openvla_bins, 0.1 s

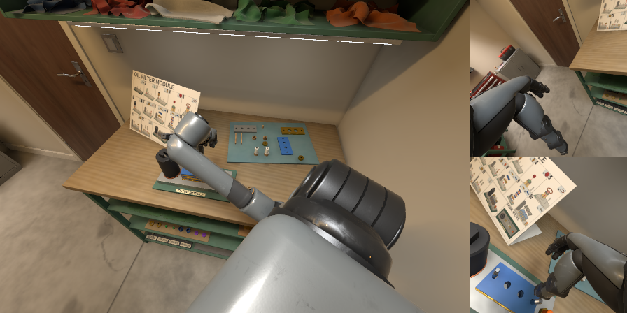R -112 -21 671, -1 67 74, 13 -74 66, 67, tips 17 5 124, 27 88 125, 6 88 125, -13 40 66. L -548 212 306, 0 67 74, 74 50 -45, 96, tips 17 13 122, 29 -106 123, 6 -107 125, -18 -107 121. Base. Head -48 48. Camera 624, 0 -67 -74

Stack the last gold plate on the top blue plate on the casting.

141 119 138 128 127 127 178 128 128 128 128 128 128 128 128 128 128 128 128 128 128 128 128 128 128 255 128 128 128 128 128 128 128 128 128 128 128 128 128 128 128 128 128
